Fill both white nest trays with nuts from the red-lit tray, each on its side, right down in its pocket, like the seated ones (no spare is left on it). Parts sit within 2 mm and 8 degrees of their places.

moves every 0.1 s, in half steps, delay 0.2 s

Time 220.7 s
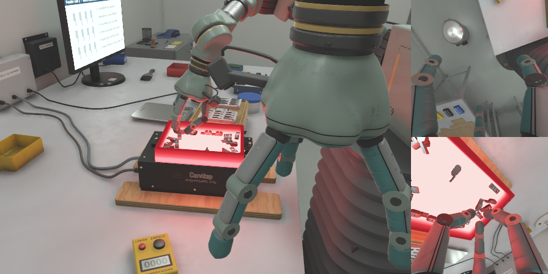C526 R484583433472596497404472498018t500483647i514509646m485509647e540505490 L521545304500600500504500600142t500582647i571459647m429459647e576507265

R498516500496556467500
R500526502499542475500
R500524502501526486500
R502518502
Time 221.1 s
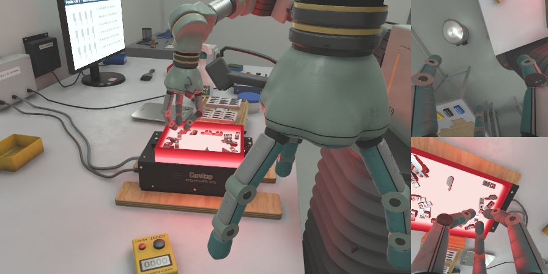C526 R484582433493600499406494534018t500483647i514509646m485509647e537507482 L521545304500600500504500600142t500582647i571459647m429459647e576507265

R502508502500506498500
hold
hold
hold
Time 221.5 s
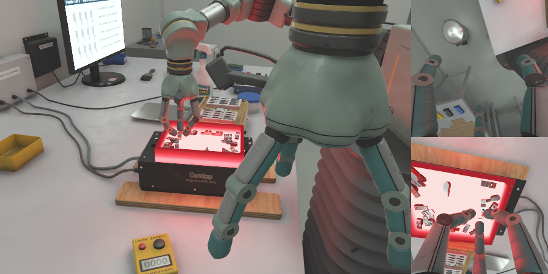C526 R484585433500600500410500544018t500483647i514509646m485509647e535510480 L521545304500600500505500600142t500582647i571459647m429459647e576507265

R500498500499488506500
R498498500499474514500
R494496501501456527500
R488496500503442537500
